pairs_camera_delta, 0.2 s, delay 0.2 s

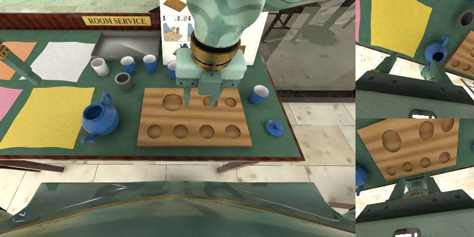R 52 -44 322, 0 45 89, 100 3 -1, 49. L -378 -87 305, 0 46 89, 99 -10 5, 88. Base. Head 0 63. Camera 1270, 0 -45 -89

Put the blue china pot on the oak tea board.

R: position x=+82 y=+2 z=+7 rotation rx=+0.0 ry=+1.7 rz=+2.4 | L: position x=+33 y=+8 z=+9 rotation rx=+0.0 ry=-4.6 rz=-8.8 | base forward=+0 left=+0 turn_left=+0.0
